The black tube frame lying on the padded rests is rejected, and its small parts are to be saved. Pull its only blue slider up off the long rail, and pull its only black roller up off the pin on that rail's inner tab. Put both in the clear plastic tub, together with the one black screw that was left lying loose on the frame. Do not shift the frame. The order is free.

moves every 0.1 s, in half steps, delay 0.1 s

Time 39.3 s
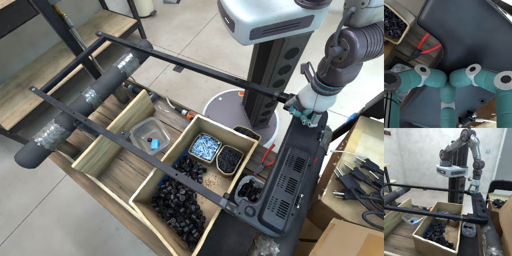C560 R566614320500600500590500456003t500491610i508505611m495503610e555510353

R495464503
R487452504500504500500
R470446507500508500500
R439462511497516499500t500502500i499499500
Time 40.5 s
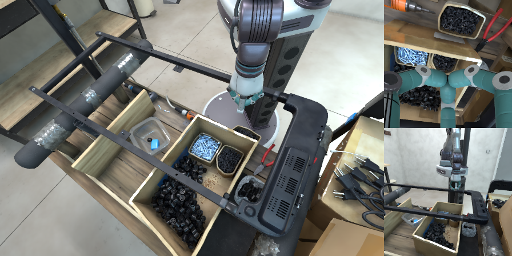C560 R522605326499600495565497424001t500491611i507504610m495503610e529498359

R386510517496530502500
R386510517496530502500
R386510517496528502500
R386508517496528502500
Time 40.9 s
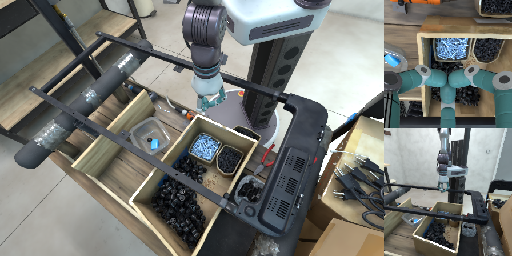C560 R499607329497600494547496412001t500491611i507504610m495503610e514500361

R386508517496530502500
R386512517496530502500
R389514518496530502500
R392520516495528503500i498500499m504496496
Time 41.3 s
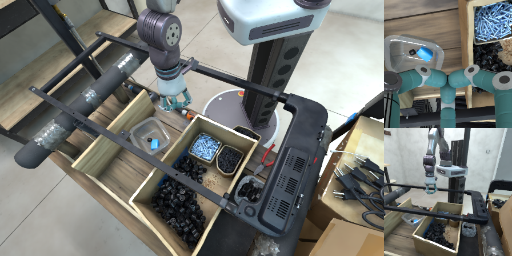C560 R475609332494600493528495404001t500491611i507504610m495503610e500505365

R398528513495526503500
R407544509496522502500
R420558505496518502500
R444572498496512502500
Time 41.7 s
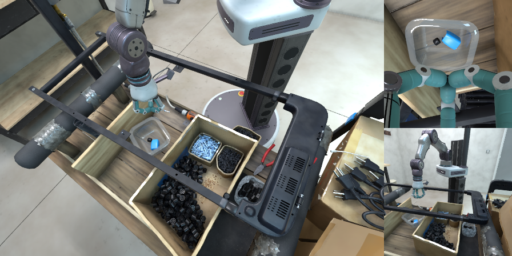C560 R457615334492599492512493401001t500491611i507504610m495503610e489515367

R469580495t500503498i498500499m504496495
R486576493
R491562495
R495534498i498500500m504496496
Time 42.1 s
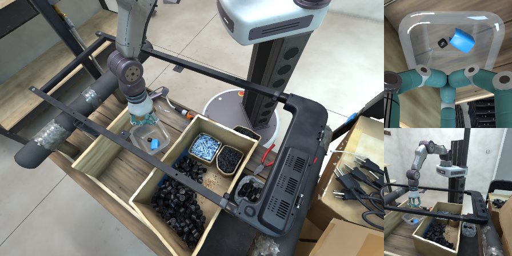C560 R449632333491599492507492401001t500491610i507504610m495503610e483532366

Ri498500500m504496496
R501500502i498500500m504496496
Rt500502499i498500499m504496495
R501500502i499501500m503497497
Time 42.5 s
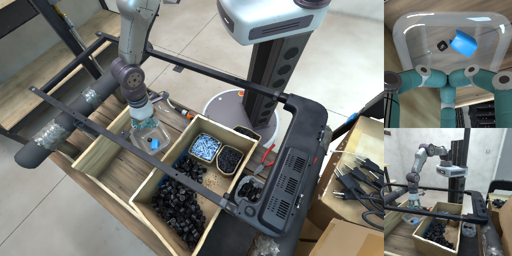C560 R448635333491599492507492401001t500491610i507504611m495503610e482536365

R500512500500500500500i499501500m503497497
R499526498i499501500m503497497
R497534495t500501499i499501499m503497496
R496538495i499501499m503497496
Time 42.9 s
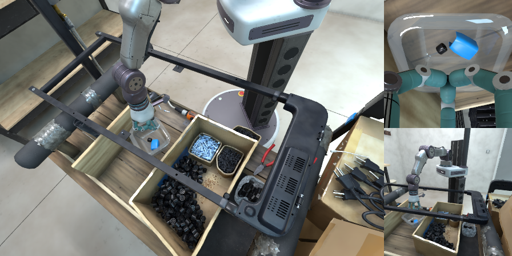C560 R448639332491599492507492401002t500491610i508504611m495503610e482539365

R496538495i499501500m503497497
R496538495500500500500i499501500m503497497
R496536495i498501500m503497497
R496532495i498501500m503497497
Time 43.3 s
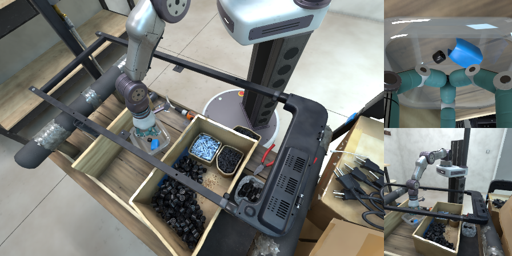C560 R447647331491599492507493401002t500491610i508504611m495503610e482549365

R496526497i498501500m503497497
R496520497500500500500i498501500m503497497
R498512501i498501499m503497496
Ri498501499m503497496
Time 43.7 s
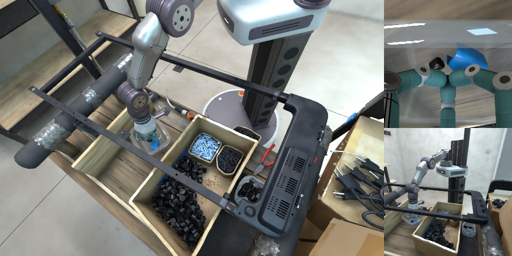C560 R446652330492599492507493401002t500491610i508504611m495503610e483559365

Ri498501499m503497496
Ri498501500m503497497
R501498502i498501500m503497497
Ri498501500m503497497
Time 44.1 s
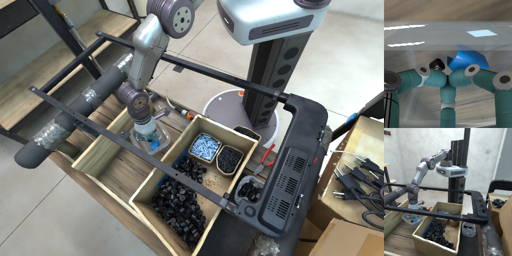C560 R446653330492599492507493401002t500491610i507504611m495503610e483560365

Rt500501500i499500499m502498498
Rt500500499i500500499m500500499
Rt500498500i502501500m498501500
Rt500496500i503502500m497502500
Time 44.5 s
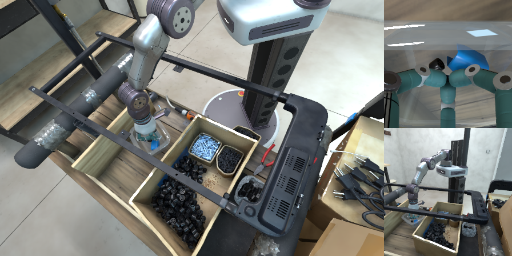C560 R446653330491599492507493401003t500490610i508504610m495503610e483560365

hold
Rm495503501
Rt500499501i502501501
hold
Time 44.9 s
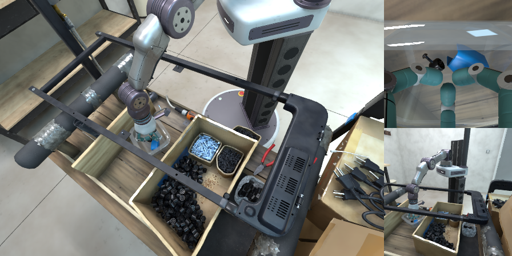C560 R446653330491599492507493401009t500487610i510506611m492505610e483560365

hold
hold
hold
hold
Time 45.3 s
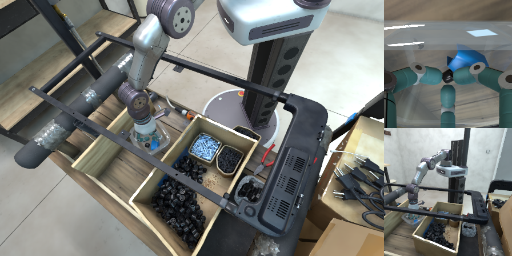C560 R446653330491599492507493401013t500486611i511507611m489506611e483560365

R504498503
hold
R504496503
hold
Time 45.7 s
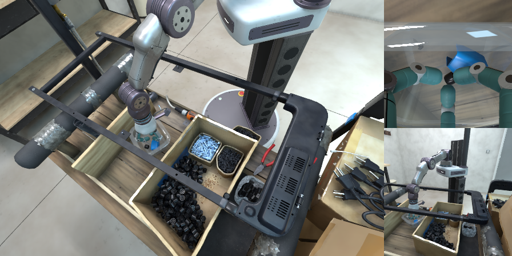C560 R446653330491599492507493401013t500486611i511507611m489506611e483559365

R502498504
R502496504
R505480506
R506460508
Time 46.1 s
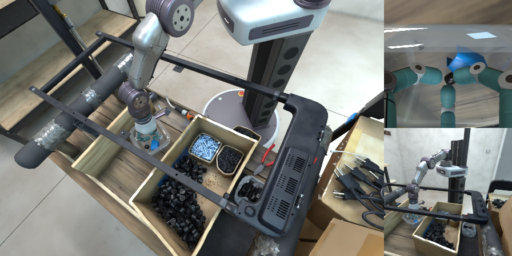C560 R447653330492599492507493401013t500486611i511507611m489506611e483559365

R510446511498500501500
R510440513
R511430515
R514420515
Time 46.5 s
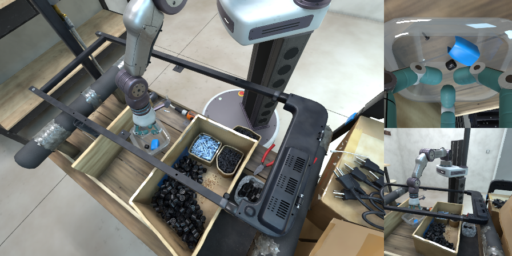C560 R448641332491599491507492401013t500486611i512507611m489506611e482545364

R515406517
R517396516
R516396515
R513402514
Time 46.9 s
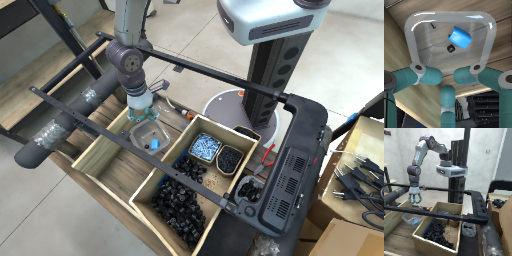C560 R451622334490599491507492401013t500486611i512507611m489506611e484525367

R510422511
R506446508
R502472504
hold
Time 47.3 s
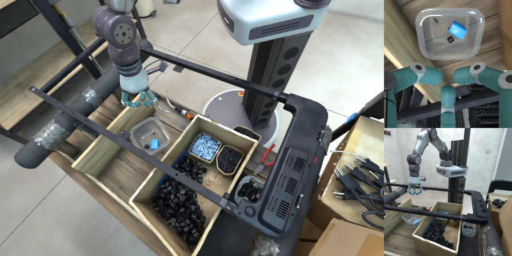C560 R453607336491599491507492401013t500486611i512507611m489506611e488511370

hold
hold
R510476511503500496500t500494500i505503500m495503500
R518452520506500493500t500483501i515509500m484509501
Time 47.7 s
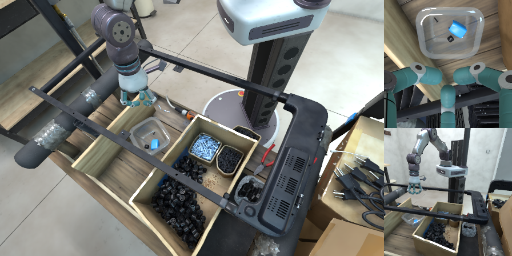C560 R453607336491599492507493401013t500486611i512507611m489506611e488511370

R525434526507500492500t500481506i525514512m475515513
R529430528508500489500t500471511i530517512m470517512
R525434526508500489500t500468510i534519508m466519508
R520448519507500492500t500468505i525514501m475515501
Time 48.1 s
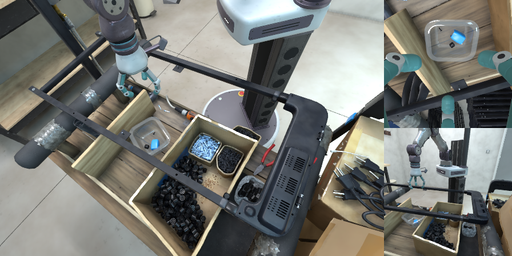C560 R457595340496600497507497400063t500465618i534520622m466520622e492502374

R510470513t500479501
hold
Ri502501500m498501500
Rt500499500
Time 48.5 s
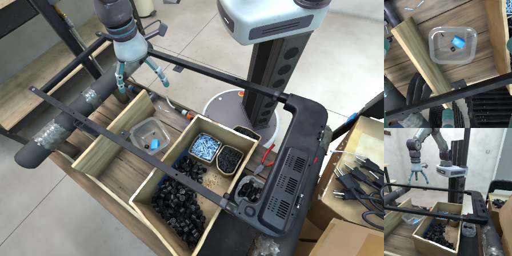C560 R460588343500600500507500400119t500432623i559534623m441534623e495498376

hold
hold
hold
hold
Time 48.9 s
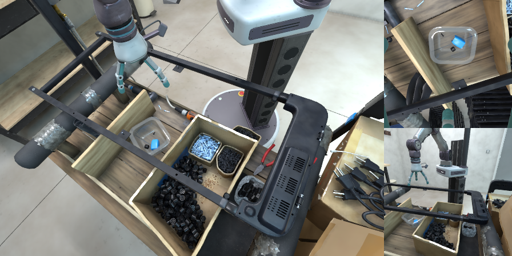C560 R460588343500600500507500400119t500431623i559534623m440535623e495498376

hold
hold
hold
hold
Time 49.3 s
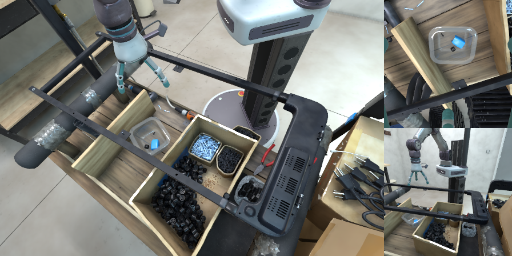C560 R460588343500600500507500400119t500431623i559534623m440535623e495498376

done
